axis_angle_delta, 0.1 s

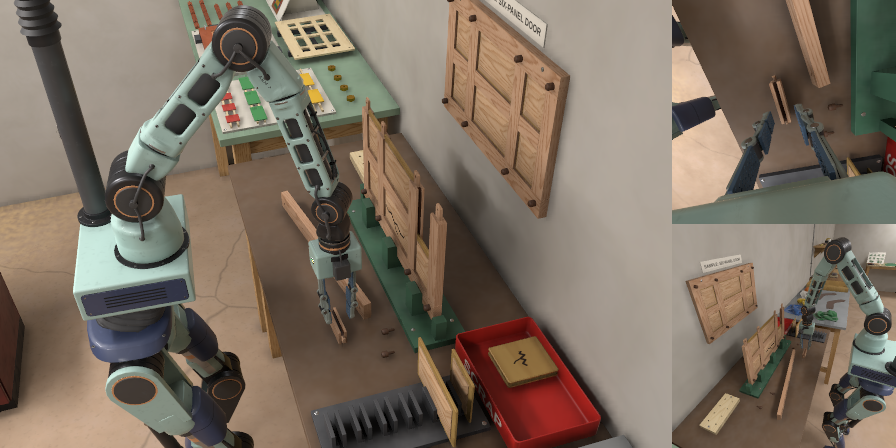R 387 -99 856, 0 -2 -100, 100 10 0, 38. Base. Camera 199 -1180 1953, 14 77 -62, 98 -21 -5

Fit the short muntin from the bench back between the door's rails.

position: -0.3 0.6 0.0; rotation: 0.54 0.84 0.06 0.1
base: 0.0 0.0 0.0
